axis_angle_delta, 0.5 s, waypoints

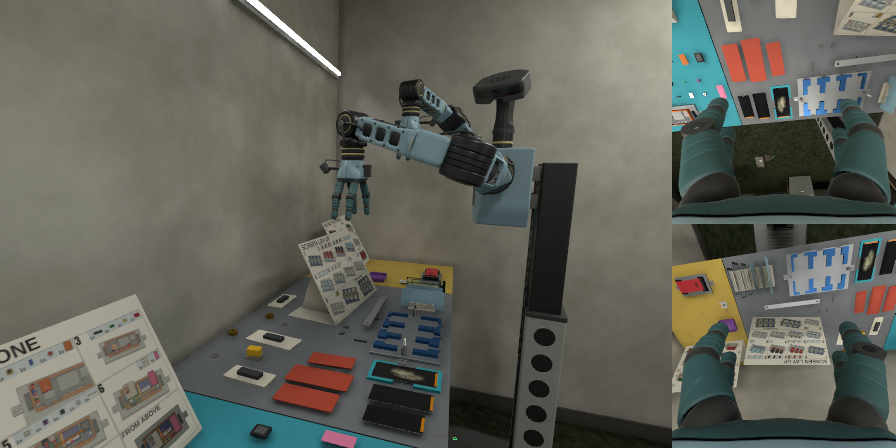R 347 30 573, 0 0 -100, 0 100 0, 112, tips 19 -66 131, 19 66 131, -19 66 131, -19 -66 131. L 390 437 413, 0 0 -100, 0 -100 0, 112, tips 19 66 131, 19 -66 131, -19 -66 131, -19 66 131. Base. Camera 33 1308 521, 41 -90 -15, -91 -42 2

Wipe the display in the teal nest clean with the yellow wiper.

right position: -0.1 -0.3 0.1; rotation: 0.89 -0.45 -0.03 0.2
left position: -0.1 -0.3 0.2; rotation: 0.91 -0.42 -0.02 0.2
base: 3.1 4.7 1.8
